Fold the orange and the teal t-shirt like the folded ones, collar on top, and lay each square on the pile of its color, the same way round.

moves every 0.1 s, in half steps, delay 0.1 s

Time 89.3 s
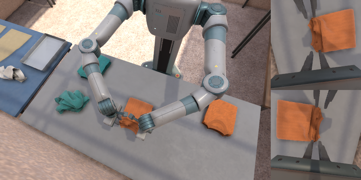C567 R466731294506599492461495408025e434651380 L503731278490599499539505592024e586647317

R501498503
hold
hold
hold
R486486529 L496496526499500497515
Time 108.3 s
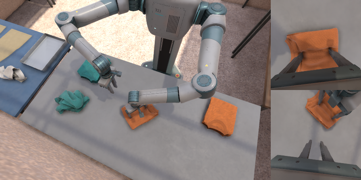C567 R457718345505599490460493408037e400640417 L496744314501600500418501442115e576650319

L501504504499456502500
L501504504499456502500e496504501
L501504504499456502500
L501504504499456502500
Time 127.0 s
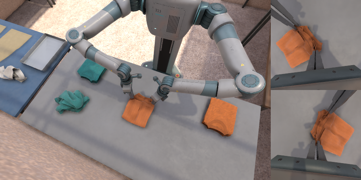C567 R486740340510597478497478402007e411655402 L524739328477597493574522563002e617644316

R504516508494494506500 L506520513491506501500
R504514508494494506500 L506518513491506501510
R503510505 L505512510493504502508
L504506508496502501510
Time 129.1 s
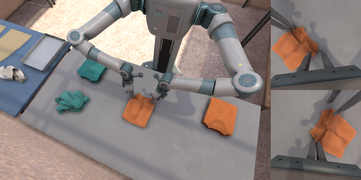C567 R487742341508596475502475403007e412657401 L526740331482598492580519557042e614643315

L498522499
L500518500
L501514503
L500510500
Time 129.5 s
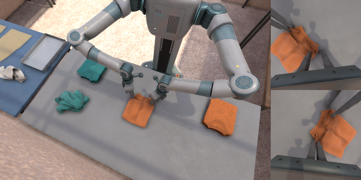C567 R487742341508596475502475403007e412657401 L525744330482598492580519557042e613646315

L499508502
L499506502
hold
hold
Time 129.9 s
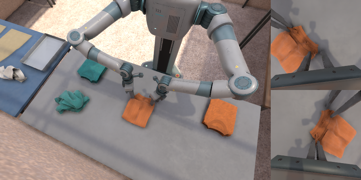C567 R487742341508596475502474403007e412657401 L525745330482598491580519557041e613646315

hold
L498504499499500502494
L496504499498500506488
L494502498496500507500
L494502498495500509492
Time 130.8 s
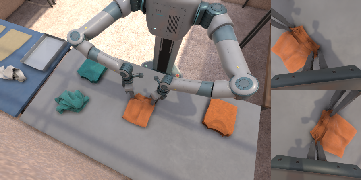C567 R487742341508596475502475403007e412657401 L524745329475596487578528556018e616648316

L491502495487500519500
L493502496488500517496
L492504497492500512500
L496504499
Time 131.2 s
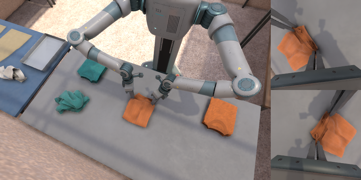C567 R487742341508596475502475403007e412657401 L523745328466592480575539554006e621652316

hold
hold
L500504500
hold
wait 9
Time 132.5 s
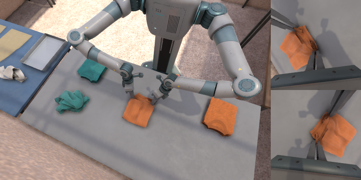C567 R487742341508596475502475403007e412657401 L522745328464591479574541553006e621653316

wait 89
R500496500501500498500 L500496500505498497500
R498492499503502497500 L501488498509496497500
R498488499 L501482498512494496500
R498488499503504497500 L501476498514494496500
R498488499504504495500 L501472498514492496495
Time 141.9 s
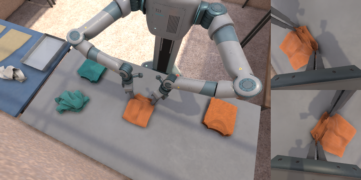C567 R487742340509597476501476403007e411656401 L522744328466593483573537557004e621650316

R498488499504504495500 L501472498516492497500
R499486497506502496500 L499472497516492495500
R498488499506502496500 L499474497514494496500
R500490500 L500480500509496497500
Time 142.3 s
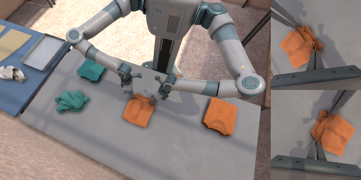C567 R486740340511597478498478402007e411655402 L522739327469594489572531563003e621646316

hold
hold
hold
hold
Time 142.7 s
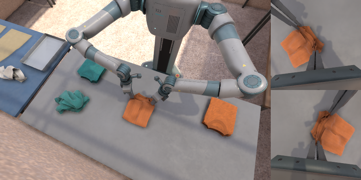C567 R486739340512597480497480402007e411655402 L522738327470595492571528565003e621645316

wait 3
R501502503497498501500 L503504505499502497500
R501508503495498503500 L504510508497504495500
R503512505494496506500 L506514508494506492500
R503512505494496506500 L506516508494506492500
R504512506494496506500 L505516510492506491500
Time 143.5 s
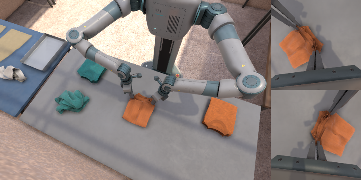C567 R486740340510597478499478403007e411656402 L523739327472596491573527563003e619645316

R503512505494498506500 L505516510492506493510
L506512508494504494508
L506506506497502497519e490498499
R501500503
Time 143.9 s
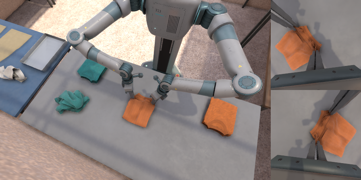C567 R487742341508596475501475403007e412657401 L523742329476596488576526560003e616646315

L504498506500502500525
L504492506503508497500
L507484504504516495506
L506478502506520494500
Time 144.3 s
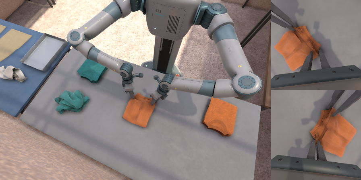C567 R487742341507596475501474403007e412657401 L524742329477597489577525558034e616644315

L505476504507524492506
L505476504507524492500
L505476504507524492506
L508478503507524492500
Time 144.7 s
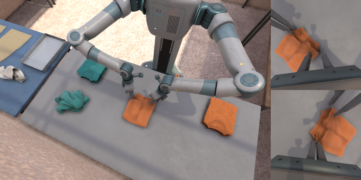C567 R487742341507596475501474403007e412657401 L525738329480598495585520549046e616640315

L506478502505524491500
L505482504504518493500
hold
hold
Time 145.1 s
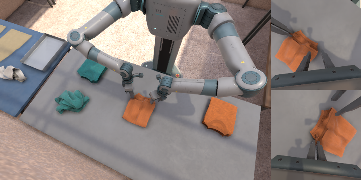C567 R487742341507596475501474403007e412657401 L526735330484599501591515539046e615637316

hold
hold
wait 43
L499508502499504497500
L497520501497508495500
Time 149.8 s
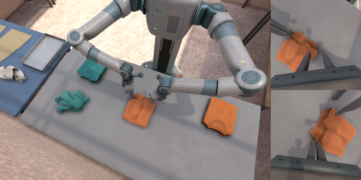C567 R487742341507596475501474403007e412657401 L526735330484599501592514538046e614637315

L497528501496512492500
L497532503496514492500
L495532503496516492500e463510498
L497532503496514492500
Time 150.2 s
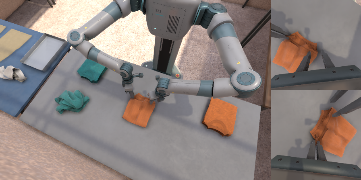C567 R487742341507596475501474403007e412657401 L525740330488599500595511531046e610639315

L497526501496510494500
L499518502497506497500
L499514502
L501512503
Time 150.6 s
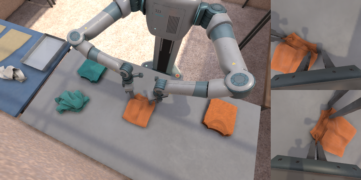C567 R487742341508596475501474403007e411657401 L525744330491600499596509526046e606640315

L501512503
L501510503
L501508503
hold
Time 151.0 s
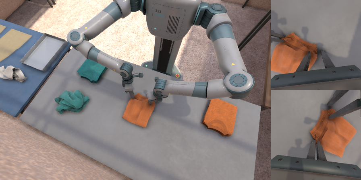C567 R487742341507596475501474403007e411657401 L525745330490600499596509526046e606641315

L501506503
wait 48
L497506501499500504494
L496506501499500508486
L492506499498500512500
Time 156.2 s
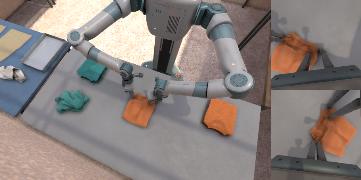C567 R487742341508596475501474403007e411657401 L524745329488599498596512526032e607642315

L494506500499500510495
L494506500497500509500
L494506500497500508493
L492506499497500508500
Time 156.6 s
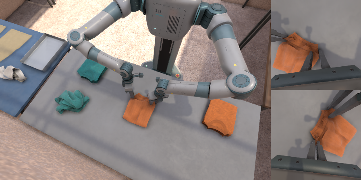C567 R487742341508596475501474403007e411657401 L523745329482598497595518525021e610643315

L494506500499500510495
L494506500498500512500
L496504501497498514500
hold
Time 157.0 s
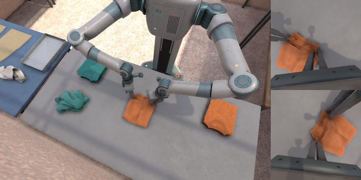C567 R487742341508596475501474403007e411657401 L522745329476597495594524525016e613645315

hold
L497504501499500502500
hold
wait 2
L497504501497500508494
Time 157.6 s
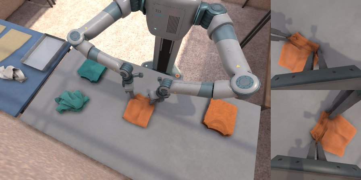C567 R487742341507596475501474403007e412657401 L521745329474596494593526525016e614645315

L496504501497500514492
L496506501497500516500
L497506501498500512495
L497506501498500506495
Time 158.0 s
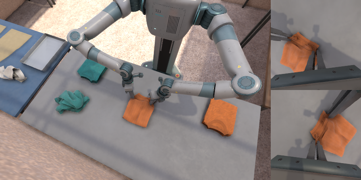C567 R487742341508596475501474403007e411657401 L521745328468594493591533525007e618648316

hold
hold
hold
hold
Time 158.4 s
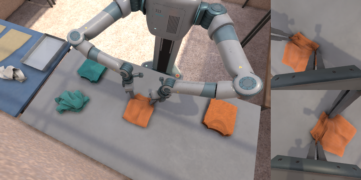C567 R487742341507596475501474403007e411657401 L520745328466594492591535524006e619648316

R500496500501500498500 L501498503504496499500
R500492500503500497500 L502490501509492499500
R499490497503502497500 L502484501511490497500
R499488497503502497500 L503478499513490498500
R498488499504502495500 L503474499513490498500
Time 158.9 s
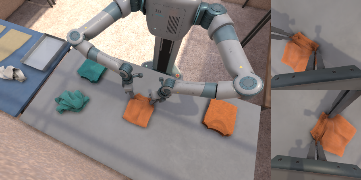C567 R487742340509597476500476403007e411656402 L520744328467594495590533529006e619647316

R498486499504502495500 L501472498513490498500
R498486499506502496500 L501472498511490497500
R498488499506504496500 L501474498511490497500e494480500
R500490500
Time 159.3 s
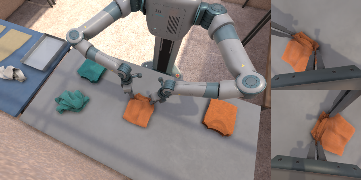C567 R486740340511597478499478402007e411655402 L521740328468595500588529536006e620644316

hold
L501496503503498499500
hold
hold
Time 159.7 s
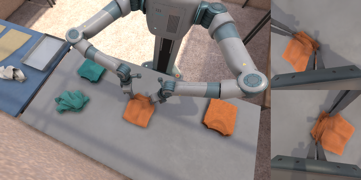C567 R486739340512597480497480402007e411655402 L521738327469595502588528539006e620642316

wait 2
L502496501500498500500
R497488495501502498500 L500486494506492502500
R496478488502506494500 L496476488512486502500
R493468483505508491500 L494466481516482503500
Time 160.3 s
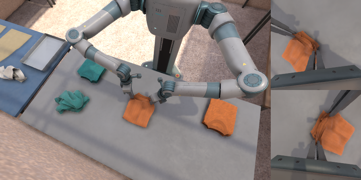C567 R486738339512597480497480402007e411654402 L521737327469595503587527541006e620642316

R493464483505510491500 L492462480518482502500
R493462483505510491500 L492460480518482502500
R493460483505510491500 L492458480518480502500
R493458483505510491500 L493458483518480504500
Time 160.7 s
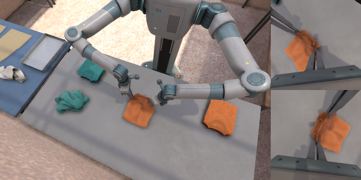C567 R485733336516597482491483402007e410652403 L519732324467594509582523552006e622641316

R494458485505510491500 L493456483520480504500
R494458485505510491500 L494458485520480504500
R496460488505510491500 L494456485520480504500
R496458488506510489500e497480501 L494458485518480504500
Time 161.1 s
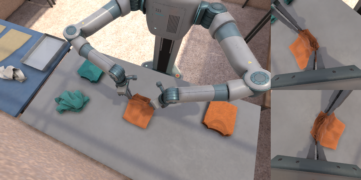C567 R484727334520597484485487402007e409649403 L518725321464592515575519563006e624640317

R496456488504510489500e498482499 L494456487517480506500e512494502
R496454488504510489500 L494456487517482506500e514494503
R496454488503510491500 L494452487516482508500e511494504
R494454487503510491500 L494452487516482508500e516500503
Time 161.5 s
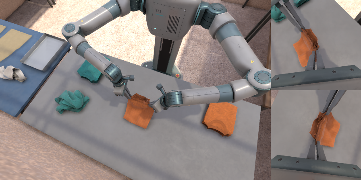C567 R483720331524596485478490403007e409646404 L517719318460589520568514572006e627639317

R495454490503510491500 L494454487516480508500e518502504
R496450488503510491500 L496452488516480508500e518500504
R496454492503510491500 L497454491516480508500e518500504
R497454495503510491500 L498454493516480508500e520500504
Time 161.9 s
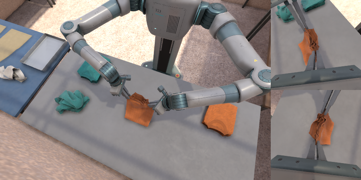C567 R482713329528595485473493404007e408644405 L516712316454586523559510580006e630639318

R499454497504510489500 L497454495516482509500e517496506
R500454500503508491500 L500454500512484508500e515492505
R501454504503506492500 L501454504510486508500e515492505
R503450505500506494500 L502450507508488507500
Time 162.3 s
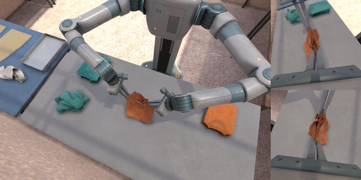C567 R482706329533593486468497405007e407642406 L516705315448582525551506586006e633637319

R505454510500506494500 L503452509509490505500
R506454513 L504454512509490505500
R506454515500504494500 L506456515509490505500
R505456516500504494500 L506456515508490507500
